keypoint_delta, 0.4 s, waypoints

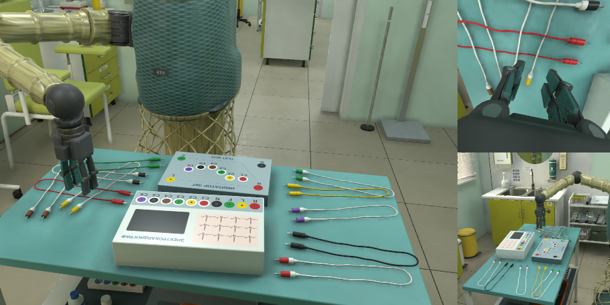R -383 591 900, 0 100 0, 92 0 -40, 44. Camera 664, 1 48 88, 100 -2 0

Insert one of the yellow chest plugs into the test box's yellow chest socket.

R497500499500500499500500499
